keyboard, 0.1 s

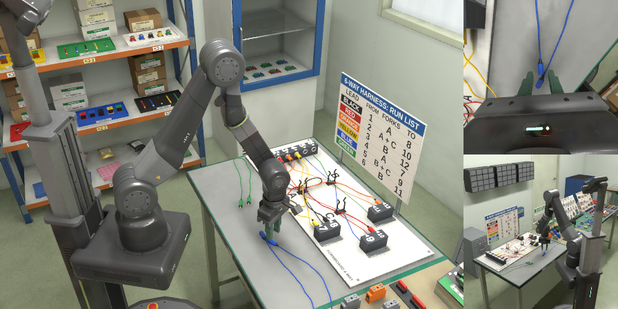R 93 1000 1019, -1 100 -1, -63 -1 -77, 31. Base. Camera 1054, -2 56 83, 100 4 0

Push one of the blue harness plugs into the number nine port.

> f6 x10
